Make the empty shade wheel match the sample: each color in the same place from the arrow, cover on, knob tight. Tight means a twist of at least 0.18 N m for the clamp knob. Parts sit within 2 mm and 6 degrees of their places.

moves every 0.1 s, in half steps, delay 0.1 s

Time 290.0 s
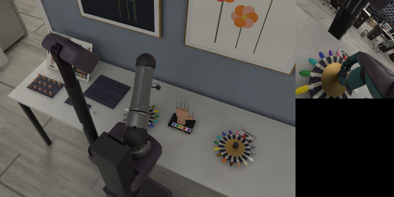C551 R475847509500600500459500409022t515527625i524564625m506565626r490543556l478542551e488723486

R488502503
R488504503
R492504501
R498504500
R500504498
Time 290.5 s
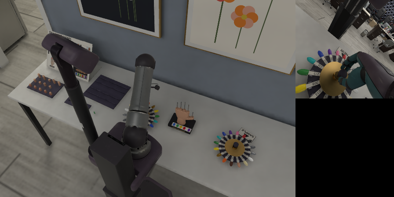C551 R473847510500600500459500409022t515527625i524564625m506565626r490543556l478542551e487724487

R500506498
R500506498
hold
hold
hold
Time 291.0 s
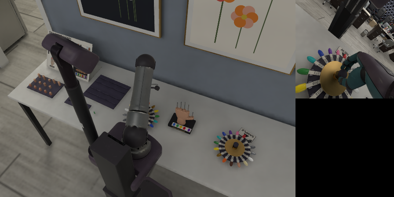C551 R473849510500600500459500409022t515527625i524564625m506565626r490543556l478542551e487725487

R500502496
R500504496
R500508496
R500506498500504500500
R500504498500524500500
R500502500500550500500t500517495i499492498m500490496
